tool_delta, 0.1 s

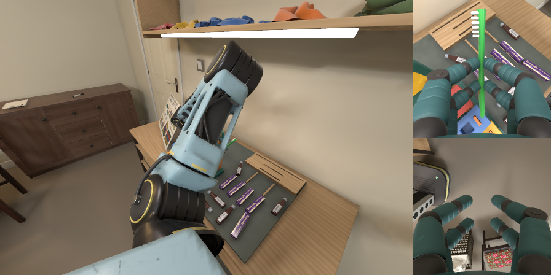R 472 330 -478, 2 100 -1, 58 -2 -81, 24, tips 19 -20 131, 19 20 131, -19 20 131, -19 -20 131. L 66 406 508, 73 69 -2, -3 1 -100, 1, tips 19 8 130, 19 -9 131, -19 -8 131, -19 9 130. Base. Head 70 34. Camera 646, 0 56 83, 100 0 0

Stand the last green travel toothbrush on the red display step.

R500500500500500500501i500500500m500500500r500499500 L492484471512516490499t500478487i500534475m500534475r500466476 B500500500
